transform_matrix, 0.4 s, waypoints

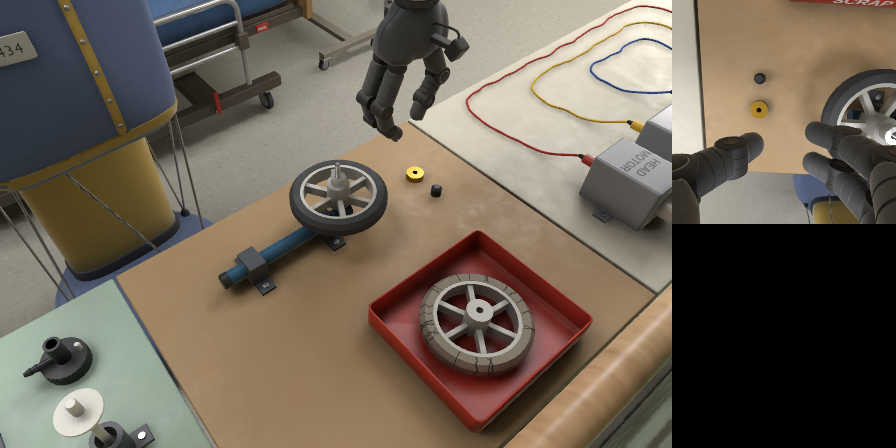R 609 352 911, -1 -1 -100, -4 -100 1, 36, tips 0 -30 176, 15 28 178, -15 29 178. Camera 1031 -122 1384, -52 41 -75, 64 77 -2
matrix: 0.999 -0.041 -0.008 0.609 -0.041 -0.999 -0.005 0.352 -0.008 0.006 -1.000 0.911; gripper: 0.036; thumb: 0.000 -0.030 0.176; index: 0.015 0.028 0.178; middle: -0.015 0.029 0.178

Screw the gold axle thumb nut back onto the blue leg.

matrix: 0.999 -0.042 -0.003 0.611 -0.042 -0.999 0.002 0.395 -0.003 -0.002 -1.000 0.839
